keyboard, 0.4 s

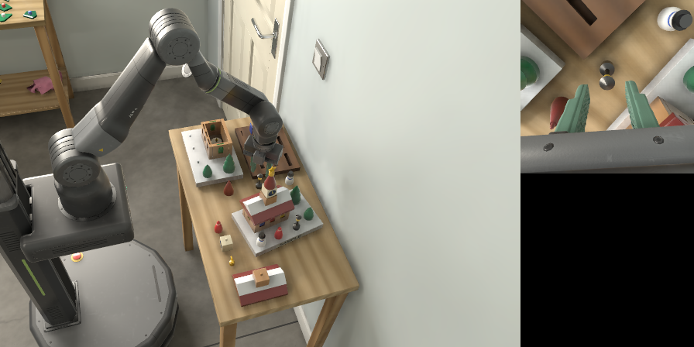R 90 1186 993, 0 100 0, 93 0 -36, 38. Base. Camera 1273, 6 77 64, 100 -7 0

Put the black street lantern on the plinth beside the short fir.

> f50 w1
